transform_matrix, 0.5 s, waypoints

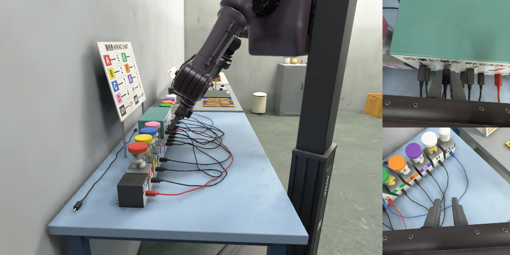R 494 -225 285, 53 0 -85, 0 -100 0, 20. L 457 156 100, 43 31 -85, 58 -81 -1, 13. Base. Camera -316 958 462, 60 -73 -31, -77 -63 0
right matrix: 0.845 0.004 0.535 0.494 0.004 -1.000 0.002 -0.225 0.535 0.000 -0.845 0.285; gripper: 0.020
left matrix: 0.691 0.581 0.430 0.457 0.490 -0.814 0.312 0.156 0.531 -0.005 -0.847 0.100; gripper: 0.013
base: 0.000 0.000 0.000

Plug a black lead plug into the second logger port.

right matrix: 0.846 0.004 0.534 0.496 0.005 -1.000 0.001 -0.224 0.534 0.002 -0.846 0.284
left matrix: 0.680 0.585 0.442 0.464 0.491 -0.811 0.318 0.161 0.545 0.000 -0.839 0.101; gripper: 0.000
